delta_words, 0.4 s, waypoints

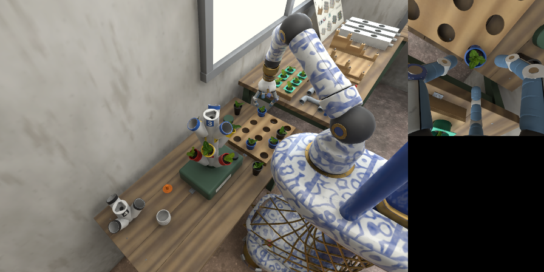R 298 847 942, 1 100 -1, -81 1 59, 65, tips 0 -41 146, 35 20 147, -35 21 146. Base. Camera 980, -2 77 64, 100 3 0

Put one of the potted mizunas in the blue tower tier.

R down 24 away 3 cw 1 open 1t500500500i500500500m501500500 B500500500
